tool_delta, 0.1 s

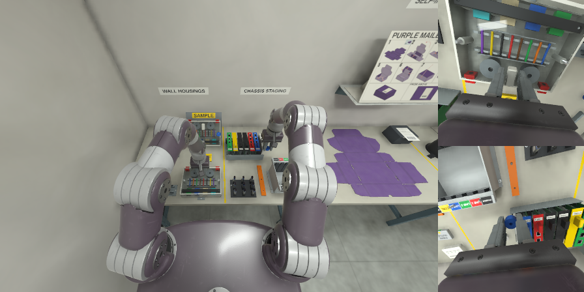R 266 686 530, 1 100 0, -100 1 0, 24. L -98 788 440, 0 100 0, -100 0 -1, 30. Base. Head 0 52. Camera 846, 0 78 62, 100 0 0

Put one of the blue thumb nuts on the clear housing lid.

R500500500500500500488 L500500496500500500500 B500500500
